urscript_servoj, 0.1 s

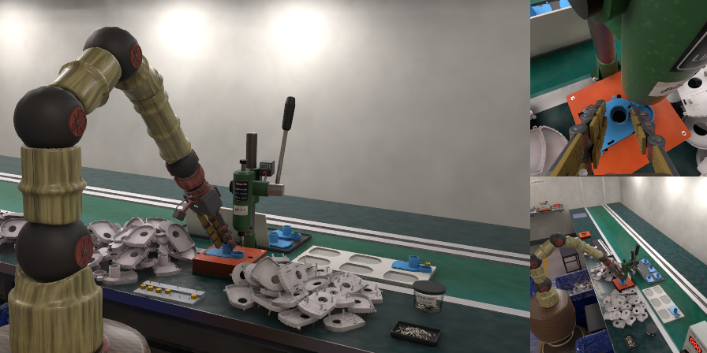R joints -8 0 50 84 -45 22 67, 689 24 88, 50 -19 -85, -35 -94 1, 36. Torso joints 73. Base. Camera -725 -763 596, 89 42 -20, 43 -90 3
servoj([-0.1458, 0.0006, 0.8804, 1.4731, -0.7773, 0.3842, 1.1663])
rq_move(185)
set_torso([0.073])
set_base([0.000, 0.000, 0.0000])

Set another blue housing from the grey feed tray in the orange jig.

servoj([-0.1438, -0.0789, 0.8399, 1.5576, -0.6994, 0.3835, 1.1158])
rq_move(107)
